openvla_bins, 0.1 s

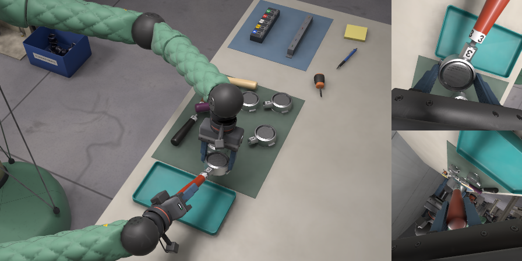R -19 155 1344, 52 -41 75, -67 36 65, 29. L 60 83 1449, -8 76 64, -93 -29 23, 69. Camera 1291, -3 -64 -77

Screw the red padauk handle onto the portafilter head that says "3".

128 128 128 152 110 159 42 128 128 128 128 128 128 136
